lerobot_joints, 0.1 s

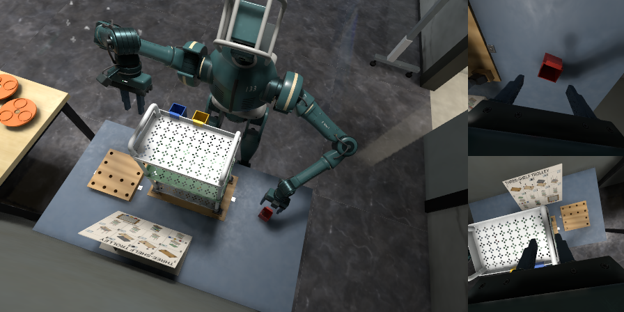R joints 138 53 -91 97 112 -109 -131, 408 -263 1295, 33 1 -94, -1 -100 -2, 36. L joints 59 69 -92 106 -119 50 -144, 420 329 759, 24 -8 -97, 19 98 -4, 85. Torso joints 395. Base. Camera 763 111 1949, -42 -3 -91, -30 95 10
{"right_j1.pos": 138.5, "right_j2.pos": 52.6, "right_j3.pos": -90.5, "right_j4.pos": 97.4, "right_j5.pos": 111.7, "right_j6.pos": -109.1, "right_j7.pos": -130.8, "right_grip.pos": 33, "left_j1.pos": 58.5, "left_j2.pos": 68.8, "left_j3.pos": -92.2, "left_j4.pos": 105.7, "left_j5.pos": -118.5, "left_j6.pos": 50.0, "left_j7.pos": -144.3, "left_grip.pos": 77, "t1.pos": 394.7, "forward.pos": 0.0, "left.pos": 0.0, "turn_left.pos": 0.0}

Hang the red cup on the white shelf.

{"right_j1.pos": 138.5, "right_j2.pos": 52.6, "right_j3.pos": -90.5, "right_j4.pos": 97.4, "right_j5.pos": 111.7, "right_j6.pos": -109.1, "right_j7.pos": -130.8, "right_grip.pos": 33, "left_j1.pos": 56.3, "left_j2.pos": 66.2, "left_j3.pos": -93.4, "left_j4.pos": 100.9, "left_j5.pos": -121.2, "left_j6.pos": 46.3, "left_j7.pos": -147.6, "left_grip.pos": 77, "t1.pos": 394.7, "forward.pos": 0.0, "left.pos": 0.0, "turn_left.pos": 0.0}
